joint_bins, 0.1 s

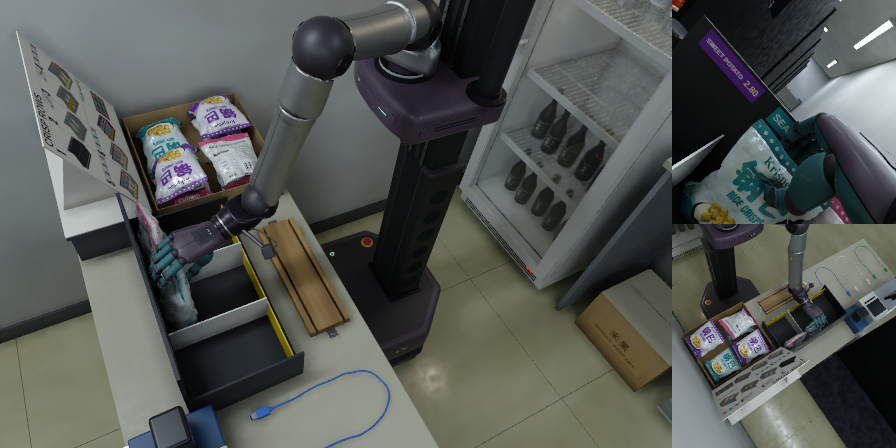R joints -30 74 -10 90 16 -51 -5, 672 206 985, 56 -1 -83, 80 28 53, 45, tips 15 15 125, 21 76 125, 4 75 125, -13 76 122, -28 78 109. Torso joints 919. Base. Camera 683 838 1896, -32 -55 -77, -90 42 8

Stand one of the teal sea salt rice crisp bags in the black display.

127 119 128 136 128 129 127 129 128 126 128 128 131 128 128 130 128 128 130 128 128 129 128 128 128 128 128
